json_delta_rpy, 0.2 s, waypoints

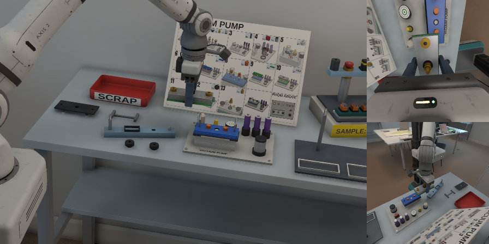R 489 -440 131, 0 -1 -100, -100 9 0, 55. Base. Camera -1064 -479 863, 89 3 -46, 7 -99 7

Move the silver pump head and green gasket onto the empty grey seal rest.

{"arm": {"position": {"x": 23.1, "y": 51.4, "z": 0.7}, "rotation": {"roll": 0.1, "pitch": -0.1, "yaw": 0.0}, "grip": 0.43}}
